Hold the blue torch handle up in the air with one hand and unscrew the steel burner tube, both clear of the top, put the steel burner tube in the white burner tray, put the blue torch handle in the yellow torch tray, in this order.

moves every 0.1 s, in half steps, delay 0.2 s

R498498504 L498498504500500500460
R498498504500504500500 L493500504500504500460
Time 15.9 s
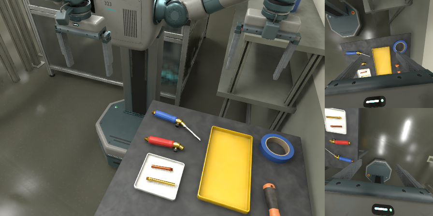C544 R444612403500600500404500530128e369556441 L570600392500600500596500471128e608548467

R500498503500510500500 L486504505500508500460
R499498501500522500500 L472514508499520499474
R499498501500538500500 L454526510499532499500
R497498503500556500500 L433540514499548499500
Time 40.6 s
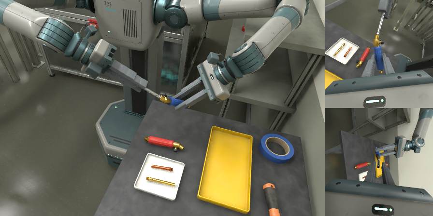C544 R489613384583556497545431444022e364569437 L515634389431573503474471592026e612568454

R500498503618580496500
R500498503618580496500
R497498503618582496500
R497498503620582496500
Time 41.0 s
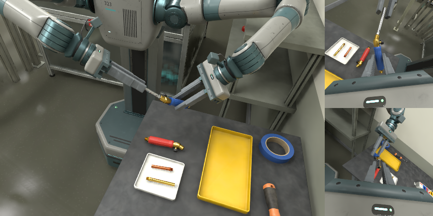C544 R489613384583556497510480403022e367561439 L515634389431573503474471592026e612568454

R497498503620582496500
R500498503618580496500
R499496501610576497500
R500498503578554498500
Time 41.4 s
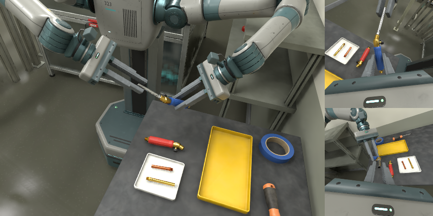C544 R489613384583556497460555427022e374549443 L515634389431573503474471592026e612568454

hold
hold
R497498503503502500500
hold
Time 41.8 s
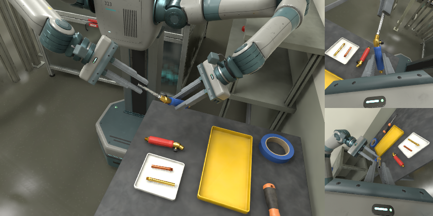C544 R489613384582557497447575460022e378544444 L515634389431573503474471592026e612568454

hold
hold
R497498503460472502478
R496500501421446501500
R496500501392426503500
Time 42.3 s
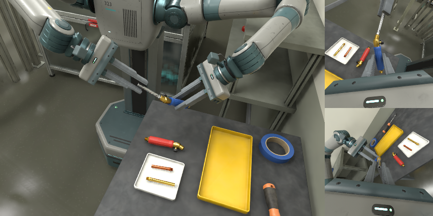C544 R489613384582557497447575460022e377545444 L515634389431573503474471592026e612568454

R496500501384420503500
R497498503382420504500
R498496504382420504500
R498496504380418504500
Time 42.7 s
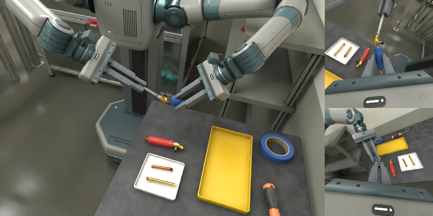C544 R488613384582556497475532408009e371553441 L515634389431573503474471592026e612568454

R498496504380418504500
R496498504381418503500
R496498504384418503500
R497498506384418503500
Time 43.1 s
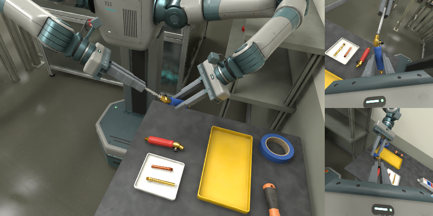C544 R489613384582557496522462410009e366563439 L515634389431572503474471592026e612568454

R497496506382418504500
R498496504382418504500
R498498504382418504500
R496498504382416504500
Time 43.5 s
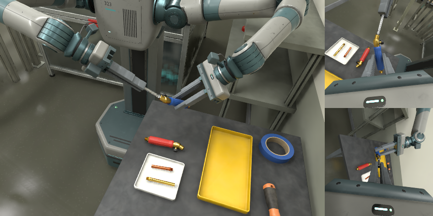C544 R488613384582557496554420474009e363574436 L515634389431572503474471592026e612568454

R496498504382418504500
R496498504382418504500
R497498503381418506500
R497496503381418506500
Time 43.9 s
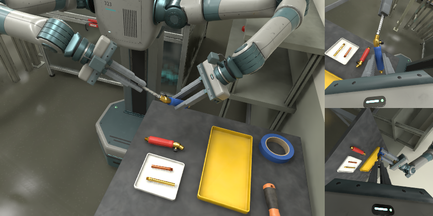C544 R488613384583556496548432556009e362586434 L515634389431572503474472592026e612568454

R497496503381418506500
R497496503382418504500e514548492
R497496503382418504500
R496496504382418504500
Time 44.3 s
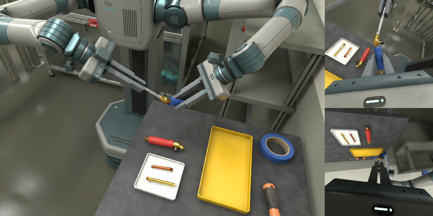C544 R488613384582556497515484597009e364593433 L515634389431572503474472592026e612568454

R496496504382418504500
R496496504382418504500
R497496503382418504500
R496496504381418506500e517530495
